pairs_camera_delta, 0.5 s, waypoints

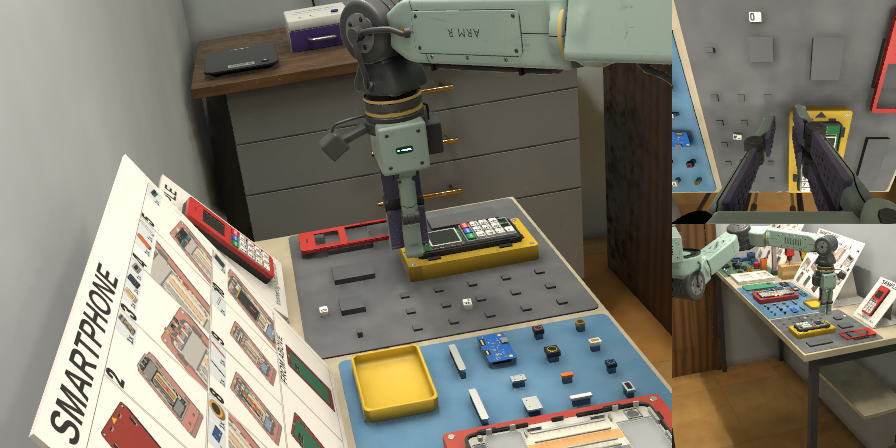R 86 15 1038, 15 91 40, -10 -38 92, 20. Base. Camera 1259, -14 -91 -39

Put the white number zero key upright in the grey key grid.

position x=-107 y=+42 z=-30 rotation rx=-0.2 ry=-0.1 rz=+0.5 | base forward=+0 left=+0 turn_left=+0.0
